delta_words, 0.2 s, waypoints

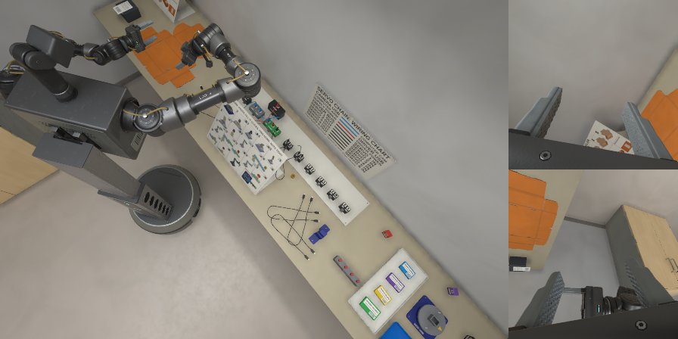R -280 1021 886, -65 75 16, -24 0 -97, 72. L -436 1024 1059, 67 13 73, -3 99 -15, 72. Base. Camera 2284, 6 94 32, 100 -6 0

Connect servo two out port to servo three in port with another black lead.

R right 1 near 1 tipaway 0 L right 1 tipaway 0 B506500562
